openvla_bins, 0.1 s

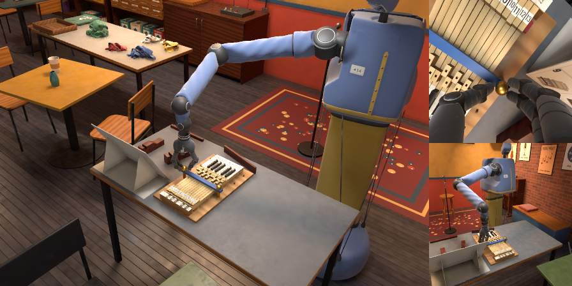R -157 124 1988, -2 84 55, -99 -8 8, 26, tips 0 -25 177, 15 23 178, -15 24 178. Base. Camera 1293, 2 -84 -55

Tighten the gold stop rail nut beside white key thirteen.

127 128 129 129 101 110 45 128 128 128 128 128 128 128 128 128 128 128 128
